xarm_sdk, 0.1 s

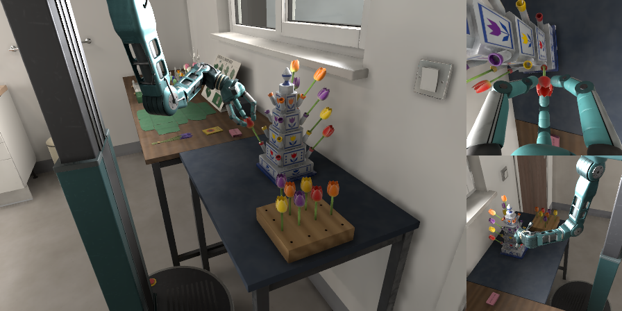R 414 161 194, 39 -31 -87, -75 45 -49, 26, tips 0 -21 153, 19 11 153, -19 11 153. Base. Camera 138 -882 608, 18 87 -46, 97 -23 -7
arm.set_servo_cartesian([414.2, 161.2, 193.9, -150.4, -3.3, -122.8])
arm.set_gripper_position(152)
arm.move_thumb(0.0, -20.9, 152.8)
arm.move_index(18.7, 10.8, 152.9)
arm.move_middle(-19.2, 11.1, 153.0)
base.move(0.0, 0.0, 0.0)

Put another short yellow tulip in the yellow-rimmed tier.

arm.set_gripper_position(174)
arm.move_thumb(0.0, -22.2, 152.9)
arm.move_index(19.7, 11.2, 153.0)
arm.move_middle(-20.2, 11.5, 153.0)
base.move(-0.1, 0.0, 0.0)
